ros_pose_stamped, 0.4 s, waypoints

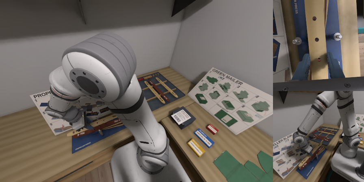R 336 278 116, 1 -24 -97, -100 -3 0, 33. Base. Camera -2 117 660, 64 -28 -71, -40 -92 0
pose: {position: {x: 0.3358, y: 0.2778, z: 0.1158}, orientation: {x: 0.712, y: -0.692, z: 0.085, w: 0.083}}
gripper: {position: 0.0327}
base: {forward: 0.0000, left: 0.0000, turn_left: 0.000}

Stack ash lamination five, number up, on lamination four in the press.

pose: {position: {x: 0.3357, y: 0.2775, z: 0.1047}, orientation: {x: 0.712, y: -0.692, z: 0.085, w: 0.083}}
gripper: {position: 0.0000}
base: {forward: 0.0006, left: 0.0000, turn_left: 0.000}
